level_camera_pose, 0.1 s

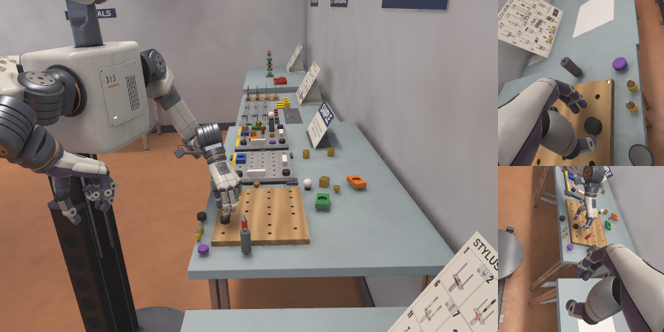R -319 335 622, 0 100 1, 55 0 84, 39, tips 15 20 124, 24 74 126, 6 74 125, -10 40 66, -22 39 59. L -104 544 977, -1 100 0, -47 0 88, 44, tips 15 -17 124, 24 -76 125, 6 -76 125, -10 -40 66, -21 -39 59. Base. Camera 589, -2 39 92, 100 5 0
R420584405500600501555500584039t500500500i500500500m500500500r500500500l500500500 L474636494499600500453500588044t500500500i500500500m500500500r500500500l500500500 B500500500

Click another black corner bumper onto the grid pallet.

Ri499500500m500501500 L474642494500600500452500588034t500494499i500503500m500503500
